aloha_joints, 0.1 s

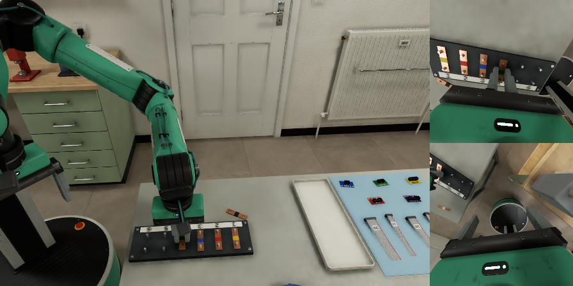R joints 70 12 -65 97 -109 111 -103, 547 17 222, 0 0 -100, 0 -100 0, 110. L joints 53 31 -56 77 57 -94 -10, 676 244 37, 0 0 -100, -70 -71 0, 14. Torso joints 674. Camera 1023 -22 621, -54 61 -58, 75 66 -1
[0.927, 0.538, -0.969, 1.336, 0.987, -1.642, -0.170, 0.13, 1.214, 0.213, -1.138, 1.689, -1.902, 1.943, -1.806, 1.00, 0.674]

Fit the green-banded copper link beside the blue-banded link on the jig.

[0.921, 0.534, -0.972, 1.326, 0.982, -1.630, -0.175, 0.00, 1.214, 0.213, -1.138, 1.689, -1.902, 1.943, -1.806, 1.00, 0.674]
